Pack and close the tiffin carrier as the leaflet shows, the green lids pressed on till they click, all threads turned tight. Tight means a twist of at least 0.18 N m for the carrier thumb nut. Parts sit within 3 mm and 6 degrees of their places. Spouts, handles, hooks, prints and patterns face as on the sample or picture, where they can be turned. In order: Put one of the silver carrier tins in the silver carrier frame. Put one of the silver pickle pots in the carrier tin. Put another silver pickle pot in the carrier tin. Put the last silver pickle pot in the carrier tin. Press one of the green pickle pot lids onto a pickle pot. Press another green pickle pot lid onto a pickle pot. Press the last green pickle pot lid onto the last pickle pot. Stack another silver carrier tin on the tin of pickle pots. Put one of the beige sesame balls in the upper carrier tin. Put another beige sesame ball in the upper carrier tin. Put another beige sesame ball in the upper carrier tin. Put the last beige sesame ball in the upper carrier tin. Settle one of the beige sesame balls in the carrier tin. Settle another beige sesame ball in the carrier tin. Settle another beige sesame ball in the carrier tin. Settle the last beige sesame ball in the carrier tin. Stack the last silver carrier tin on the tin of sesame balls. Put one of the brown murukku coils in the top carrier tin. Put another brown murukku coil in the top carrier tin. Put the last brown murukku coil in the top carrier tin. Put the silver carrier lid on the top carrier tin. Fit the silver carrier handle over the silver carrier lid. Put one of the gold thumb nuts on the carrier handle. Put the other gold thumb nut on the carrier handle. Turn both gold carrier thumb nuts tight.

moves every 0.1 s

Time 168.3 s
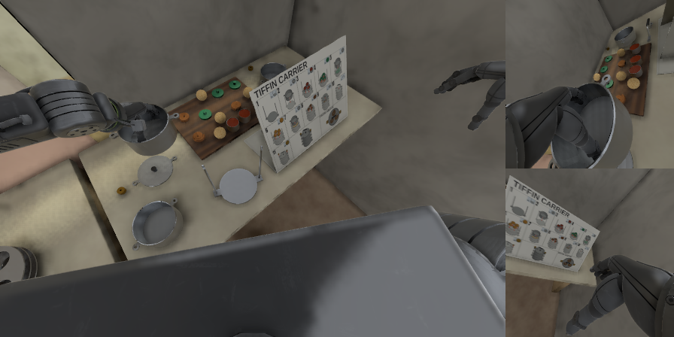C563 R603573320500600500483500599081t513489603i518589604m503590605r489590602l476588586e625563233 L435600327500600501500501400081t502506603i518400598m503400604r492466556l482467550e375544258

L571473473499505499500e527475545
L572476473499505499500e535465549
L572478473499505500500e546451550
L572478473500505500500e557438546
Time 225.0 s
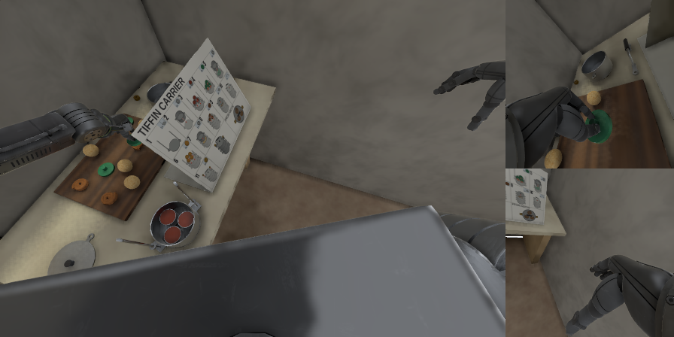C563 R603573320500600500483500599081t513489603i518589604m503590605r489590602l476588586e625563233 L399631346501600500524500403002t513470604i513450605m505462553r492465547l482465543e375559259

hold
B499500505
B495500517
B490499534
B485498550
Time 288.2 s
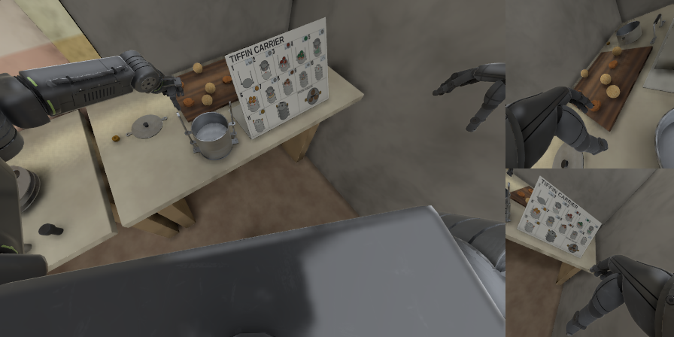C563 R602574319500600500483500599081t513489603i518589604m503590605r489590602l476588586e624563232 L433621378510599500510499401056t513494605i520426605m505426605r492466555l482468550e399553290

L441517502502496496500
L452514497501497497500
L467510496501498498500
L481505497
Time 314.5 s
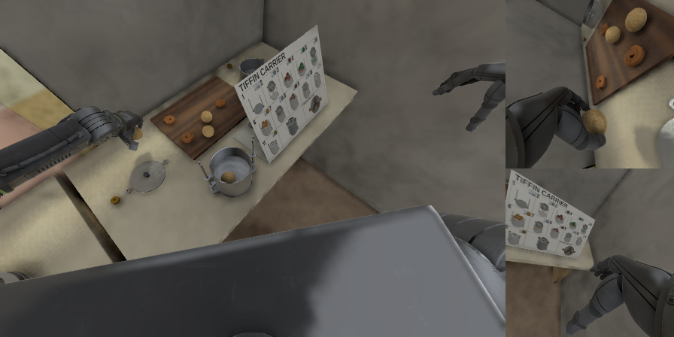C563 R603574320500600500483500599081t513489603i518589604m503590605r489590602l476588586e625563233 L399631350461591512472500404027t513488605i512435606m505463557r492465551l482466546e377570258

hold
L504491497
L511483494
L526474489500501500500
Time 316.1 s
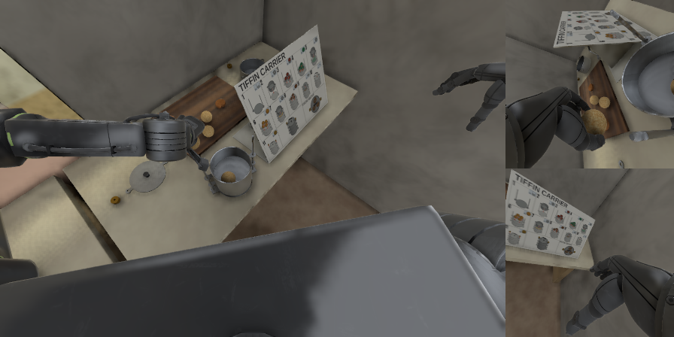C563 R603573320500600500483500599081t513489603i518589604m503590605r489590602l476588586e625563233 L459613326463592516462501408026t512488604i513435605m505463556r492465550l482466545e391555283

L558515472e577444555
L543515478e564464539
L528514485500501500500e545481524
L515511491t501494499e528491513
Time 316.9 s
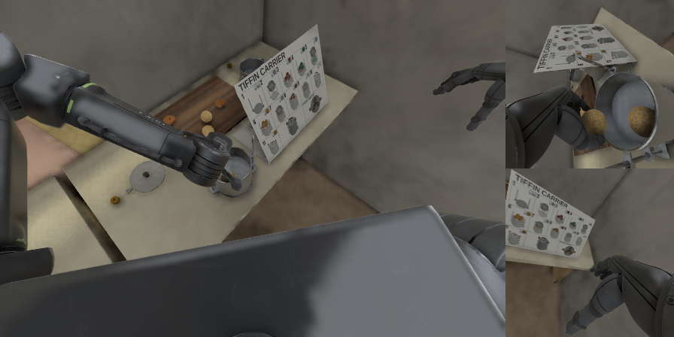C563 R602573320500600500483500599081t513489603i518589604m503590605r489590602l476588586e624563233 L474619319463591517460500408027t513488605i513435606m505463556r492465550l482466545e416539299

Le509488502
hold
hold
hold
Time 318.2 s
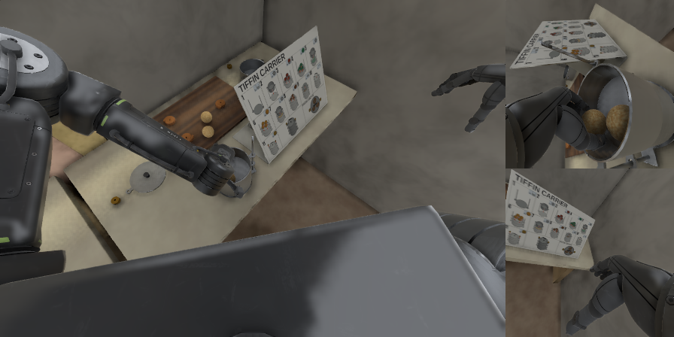C563 R602574319500600500483500599081t513489603i518589604m503590605r489590602l476588586e624563232 L474633319463591516460500408027t513488605i513435606m505463557r492465551l482466546e423545302

L500510499
hold
hold
L499500499
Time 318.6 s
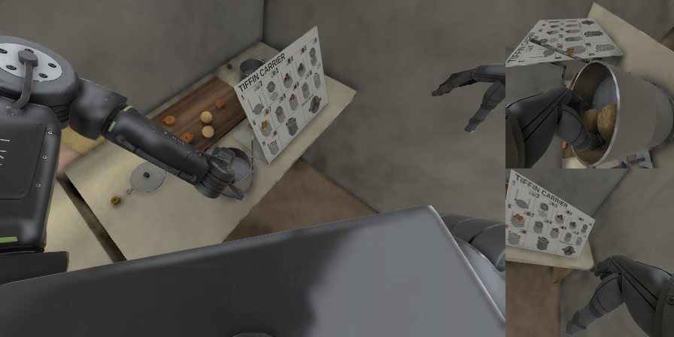C563 R602574319500600500483500599081t513489603i518589604m503590605r489590602l476588586e624563232 L475635319463591516460500408027t513488605i512435606m505463557r492465551l482466546e423548303

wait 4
L498500500
hold
hold
hold
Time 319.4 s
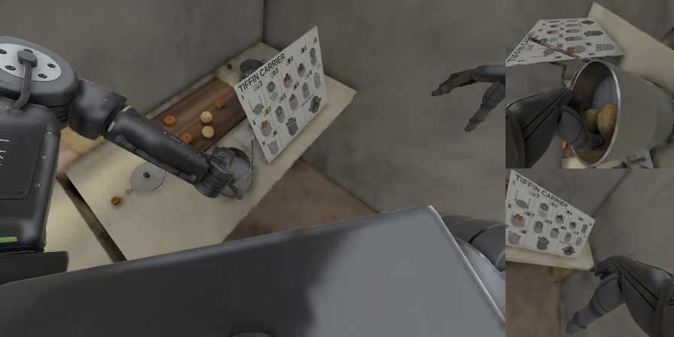C563 R602574320500600500483500599081t513489603i518589604m503590605r489590602l476588586e624563232 L474635319463591516460500408027t513488605i512435606m505463557r492465551l482466546e423548303

hold
Lt500497500i500502500
Lt500499500i500501500
Lt500501500i500499500
Lt500502500i500498500
Lt500503500i500498500
Lt500503500i500497500
Lt500502500i500497500m500500501r500500501l500500501
Lm500501503r500501502l500501502
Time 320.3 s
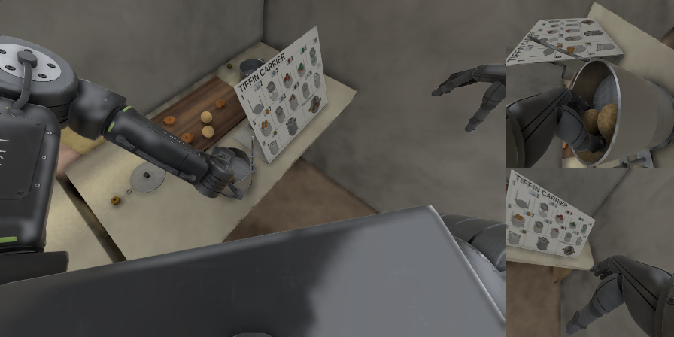C563 R602574320500600500483500599081t513489603i518589604m503590605r489590602l476588586e624563232 L474635319463591516460500408033t513492605i512430606m505463557r492465551l482466546e423548303

L499494499m500501504r500501503l500501503
L499484499m500501504e498486498
L498470502500503500500m500500503e493471495
L496456508499508500500r500500502l500500501e484457488
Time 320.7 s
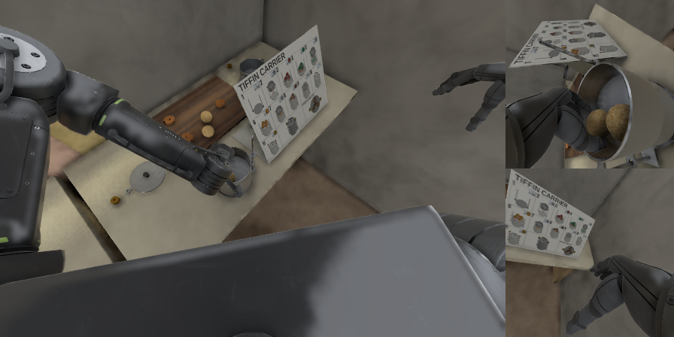C563 R602574319500600500483500599081t513489603i518589604m503590605r489590602l476588586e624563232 L474630320463591517459500409033t513492605i512430606m505464562r492466554l482467549e422544302

L492451516499514499500
L489458522499519499500e460465475
L486467527499523498500e454482472
L485476530499525498500e450497471
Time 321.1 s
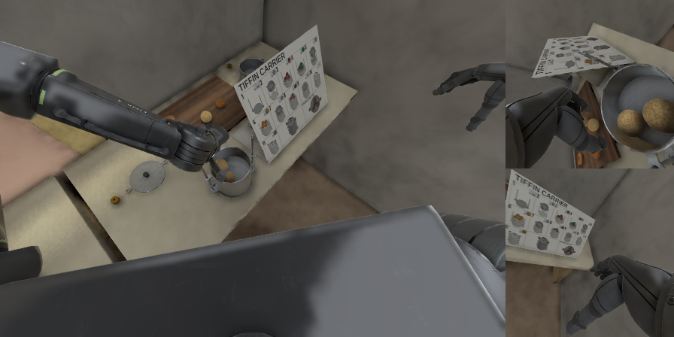C563 R602573320500600500483500599081t513489603i518589604m503590605r489590602l476588586e624563233 L471618327468592522442499419033t513492605i512430606m505463562r492466555l482467550e412532296

L484480532499526498500e454504472
L483483533499527498500e464502475
L483486533499527498500e472501479
L484491532499527498500e480500484
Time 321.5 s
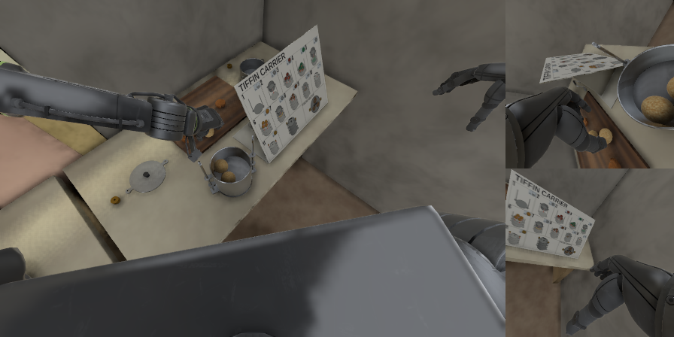C563 R602574320500600500483500599081t513489603i518589604m503590605r489590602l476588586e624563233 L467613337476593528422498438033t513492605i512430606m505463562r492466555l482467550e400533288

L484498532499527498500e489500491
L485505530499527498500e503493500
L487511527498527498500e520481509
L489512526500523499500e519490512
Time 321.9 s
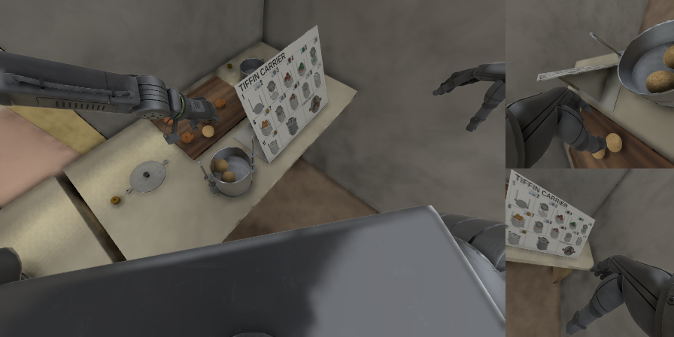C563 R603573320500600500483500599081t513489603i518589604m503590605r489590602l476588586e625563233 L464615346486595529407498463033t513492605i512430606m505463562r492466555l482467550e399531287

L490511526502519499500
L490511525502517499500
L487517524500520499500
L485520525499524499500
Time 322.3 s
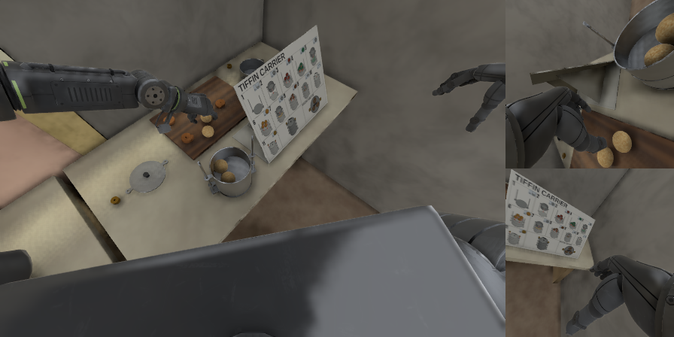C563 R602574319500600500483500599081t513489603i518589604m503590605r489590602l476588586e624563232 L461620354492594532402498481033t513492605i512430606m505463562r492466555l482467550e398540289

L485523526498526498500
L486526526498527498500
L488531525499526498500
L490533521499522498500
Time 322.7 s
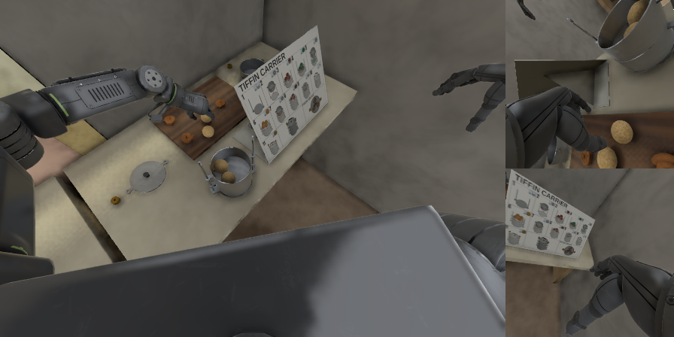C563 R603574319500600500483500599081t513489603i518589604m503590605r489590602l476588586e624563232 L457628363502595531400499508033t513492605i512430606m505463562r492466555l482467550e400560291

L493531514500515499500
L496525507
L497517502
L499510500
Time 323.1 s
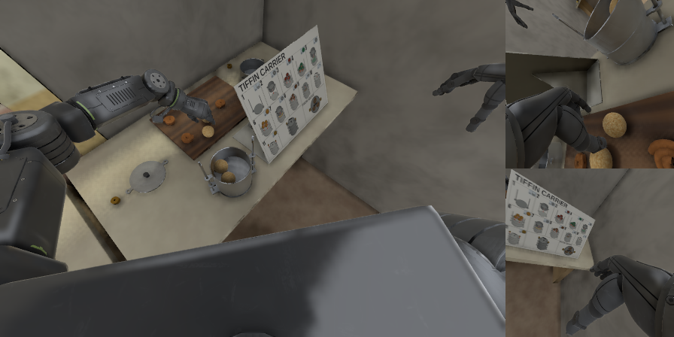C563 R602574319500600500483500599081t513489603i518589604m503590605r489590602l476588586e624563232 L456636365506595530402500518033t513492605i512430606m505463562r492466555l482467550e407568294

L499506499
L499503499
L499502499
hold
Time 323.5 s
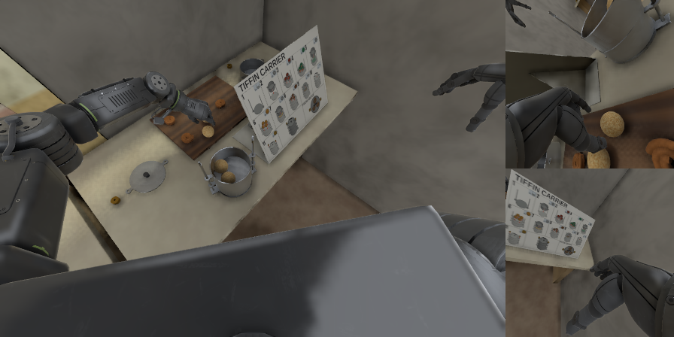C563 R603574319500600500483500599081t513489603i518589604m503590605r489590602l476588586e624563232 L456637365506595530402500518033t513492605i512430606m505463562r492466555l482467550e408570294

hold
hold
L500506498t500503500i500497500e503502502
L500514498e506506502
L500522498e509512502
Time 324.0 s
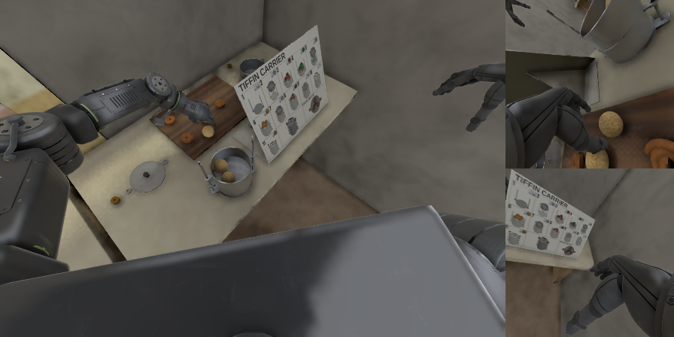C563 R603574319500600500483500599081t513489603i518589604m503590605r489590602l476588586e624563232 L456638365505595530402500518035t513494605i512428606m505463562r492466555l482467550e408570294

L500527498500501499500e512516501
L499526498
L499522498
L499515498
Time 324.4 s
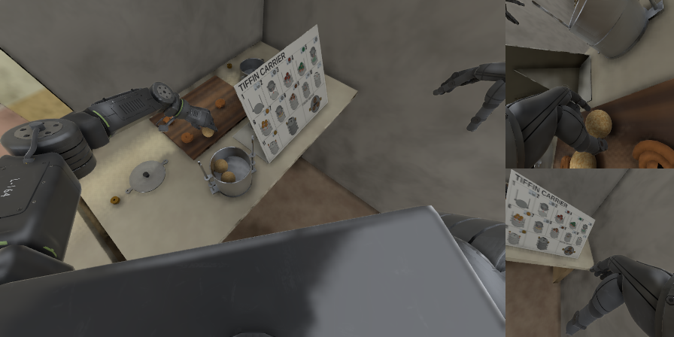C563 R602573319500600500483500599081t513489603i518589604m503590605r489590602l476588586e624563232 L456646365506595530402501519037t513495605i512427606m505463562r492466555l482467550e412574294

hold
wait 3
Lt500496500i500503500
hold
hold
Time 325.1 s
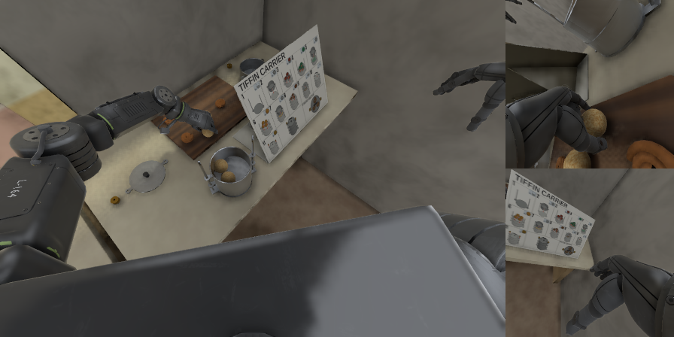C563 R602573319500600500483500599081t513489603i518589604m503590605r489590602l476588586e624563233 L456648365506595530402501519033t513492605i512429606m505463562r492466555l482467550e412576294

Lt500497500i500503500
Lt500497500i500503500
Lt500497500i500504500
Lt500496500i500504500
Lt500501500i500505500
Lt500497499i500503499
Lt500494499i501506499m500500498r500500498l501499499
Li501505499m500500497l501500498
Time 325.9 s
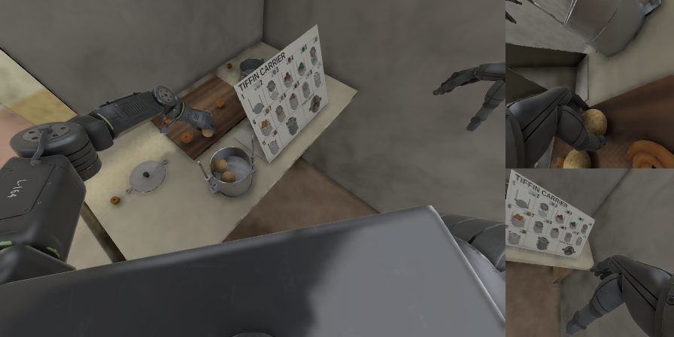C563 R602573319500600500483500599081t513489603i518589604m503590605r489590602l476588586e624563233 L456648365506595530402501519028t513489604i512434605m505463561r492466555l482467549e412576294

Lt501493500i501506500r500500497
L500499499t500493500m500500497l500500498
Lr500500498l500500498
Li500506499m500500498r500500498
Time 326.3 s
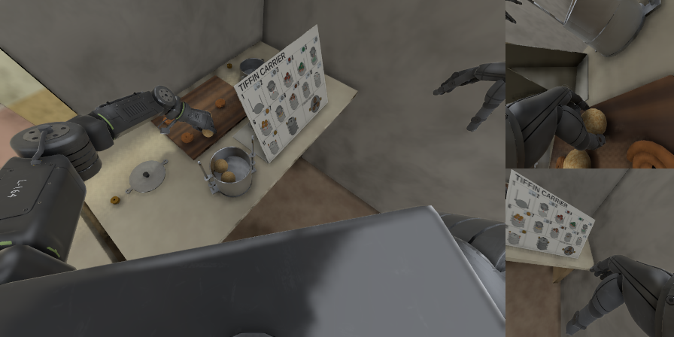C563 R602573319500600500483500599081t513489603i518589604m503590605r489590602l476588586e624563232 L456648365506595530402501519026t513487605i513434606m505463557r492466552l482467547e412576294

Lt500495499m500500498l500499499
Li500505499m500500499r500499499
L500494497
L502485495m500500501
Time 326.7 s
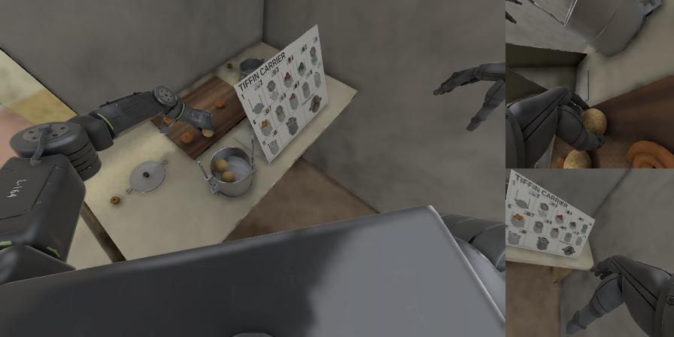C563 R602573319500600500483500599081t513489603i518589604m503590605r489590602l476588586e624563232 L456648365506595530402501519026t513488604i512434605m505463556r492466551l482466546e412576294

L506473489501501500500
L513461479500503500500
L520451470500505500500e471464491
L524445463500506500500t501494500i501506500e472459491
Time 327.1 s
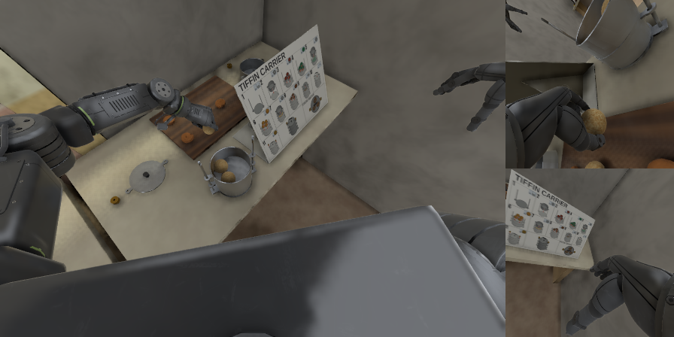C563 R603573319500600500483500599081t513489603i518589604m503590605r489590602l476588586e624563232 L460636359507595530402500522026t513488604i512434605m505463557r492466551l482466546e406569292

L527444458500506500500m500500499r499500499e476458492
L530446454500506500500l500500499e479461490
L533453449499507500500e484465491
L537463445499507499500e489469494
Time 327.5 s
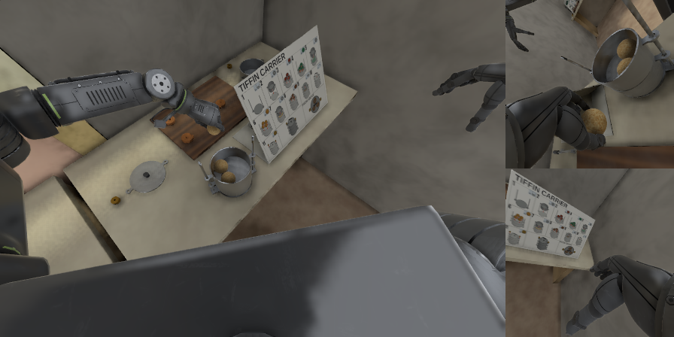C563 R603574319500600500483500599081t513489603i518589604m503590605r489590602l476588586e624563232 L469621346508595530404499528026t513488605i513435606m505463556r491466550l482466545e398557289

L539476442499507499500e494475496
L540488441499507499500e500479500
L535497448
L525504462499504500500
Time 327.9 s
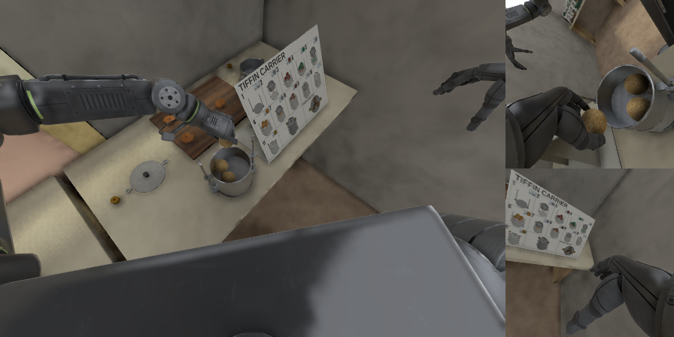C563 R602573320500600500483500599081t513489603i518589604m503590605r489590602l476588586e624563233 L481616330510595530406500534026t513487605i513435606m505463556r491466550l482466545e397549289

L515506476
L508506486i500505499r500499500
L504505492t500495499i500504499
L502503495500501499500l501500501
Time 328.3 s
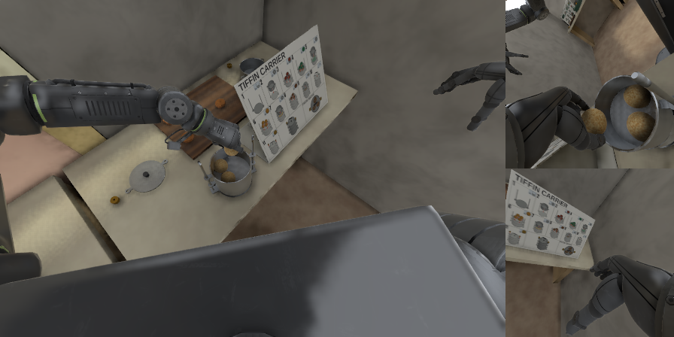C563 R602573320500600500483500599081t513489603i518589604m503590605r489590602l476588586e624563233 L484618325511595529406500535026t513487604i513434605m505463556r491465550l482466545e399548290

Lm500500501r500500501
hold
L499500498
hold
Li501506500
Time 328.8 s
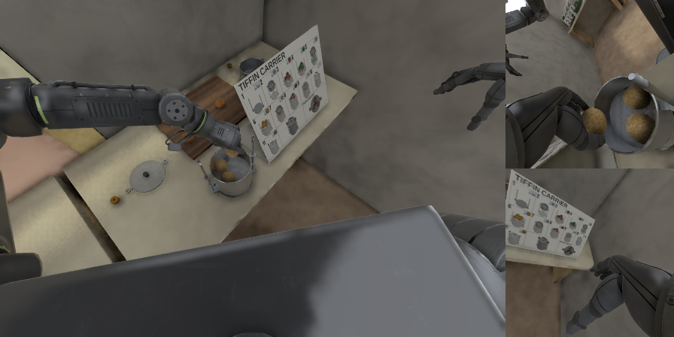C563 R602573319500600500483500599081t513489603i518589604m503590605r489590602l476588586e624563233 L484619325512595529407501536026t513487604i513434605m505463557r491465551l482466546e398548290

Lt500494500m500500499r500500499
Li500506500l500500499
hold
hold
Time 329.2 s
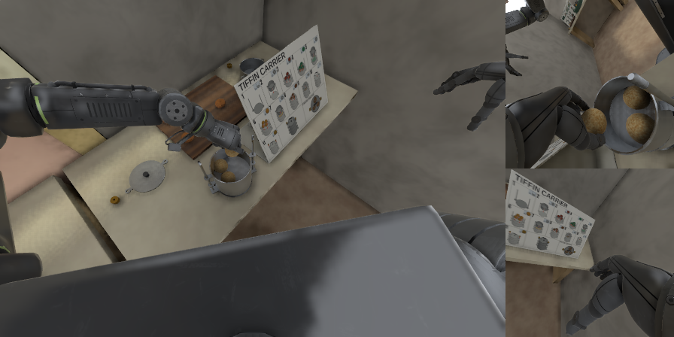C563 R602573319500600500483500599081t513489603i518589604m503590605r489590602l476588586e624563233 L484619325512595529407501536026t513487605i512434605m505463556r492465550l482466545e398548290

L500506500t499496499i500505499
L501514501m500500501l500500501
L501524501r500500501
L500531500t500495500i501504500
